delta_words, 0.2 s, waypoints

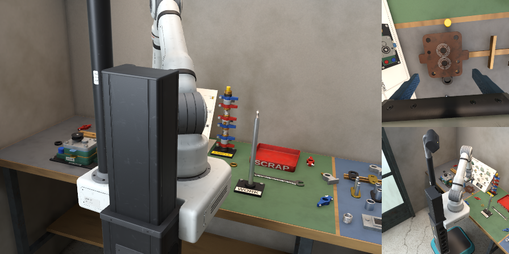R -120 576 1339, -1 100 0, -34 0 -94, 110. Base. Camera 1459, 1 35 94, 100 -3 0

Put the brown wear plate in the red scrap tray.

R down 10 B500500500
